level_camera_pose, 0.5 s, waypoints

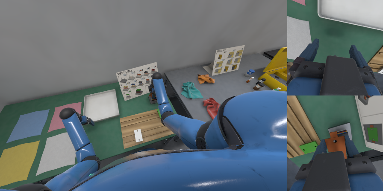R 83 727 528, -7 100 -1, -13 0 99, 56. L -450 750 242, 0 100 0, 96 0 29, 94. Base. Head -17 54. Camera 1657, 0 81 58, 100 0 0
R521682382493600499487500599056 L387687310500600500596500529094 B500500500 E500500

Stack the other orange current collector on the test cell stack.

R524684388492600499478499597053 L387688310500600501596500529094
